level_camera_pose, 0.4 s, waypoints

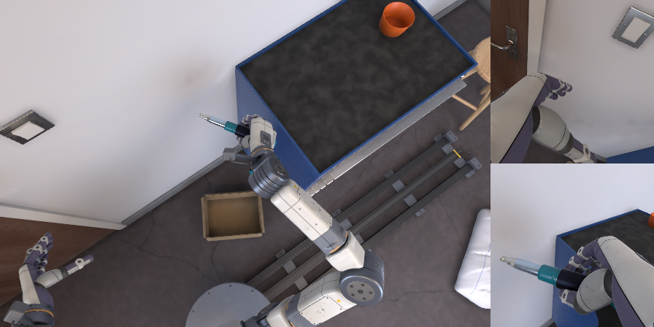R -5 847 307, -43 84 32, 34 -18 92, 25, tips 15 26 124, 21 67 126, 4 65 125, -13 61 122, -28 61 109. L -404 753 -12, 38 61 69, 91 -13 -39, 96, tips 15 12 123, 21 -106 124, 4 -106 125, -13 -107 122, -28 -104 102. Base. Camera 1924, 0 97 24, 100 0 0
R499712327457584532534482592025t500500500i500500500m500500500r500500500l500500500 L399688247538561569591487461096t500500500i500500500m500500500r500500500l500500500 B500500500

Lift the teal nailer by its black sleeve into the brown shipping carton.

R499712327457584532534482592011t503531488i499480493m500490496r500498499 B498556520
